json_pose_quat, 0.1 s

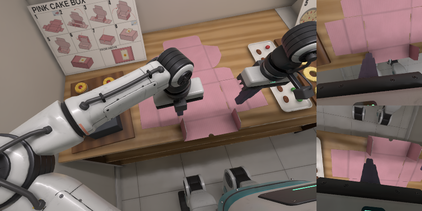R 401 -38 112, 0 10 -100, 0 100 10, 0. L 400 177 112, 0 -10 -100, -1 -100 10, 0. Base. Camera 209 248 627, 41 0 -91, -17 -98 -8
{"right": {"position": [0.401, -0.038, 0.112], "rotation": [0.002, 0.000, 0.999, 0.049], "gripper": 0.000}, "left": {"position": [0.400, 0.177, 0.112], "rotation": [0.049, 0.999, -0.002, 0.002], "gripper": 0.000}, "base": [0.000, 0.000, 0.000]}

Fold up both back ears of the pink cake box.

{"right": {"position": [0.439, -0.076, 0.110], "rotation": [0.001, 0.001, 0.999, 0.034]}, "left": {"position": [0.439, 0.212, 0.111], "rotation": [0.031, 1.000, 0.000, 0.001]}}
